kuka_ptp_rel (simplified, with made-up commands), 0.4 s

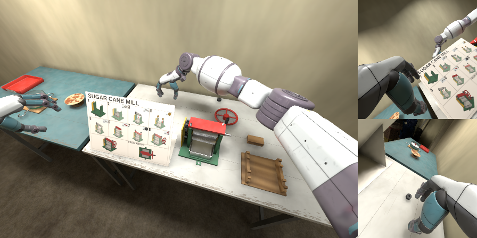R joints 89 17 -73 62 90 -57 -35, 862 67 116, 0 2 -100, 34 94 2, 70, tips 21 13 153, 34 103 155, 9 103 154. L joints 106 107 -102 117 151 -22 -73, 539 501 262, 45 -29 -85, -72 45 -53, 71, tips 21 -12 153, 34 -104 155, 9 -104 154. Torso joints 509. Base. Head 0 48. Camera 175 1 658, 67 0 -74, 0 -100 0

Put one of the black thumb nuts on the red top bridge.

R: PTP_REL {A1 -0.03, A2 -0.03, A3 0.05, A4 -0.19, A5 0.10, A6 -0.02, A7 -0.19}
R: GRIP(70.2)
L: PTP_REL {A1 -0.14, A2 -0.11, A3 0.13, A4 0.03, A5 -0.15, A6 0.11, A7 0.19}
L: GRIP(71.3)
SET_base({forward 22.2, left 28.0, turn_left 3.33})
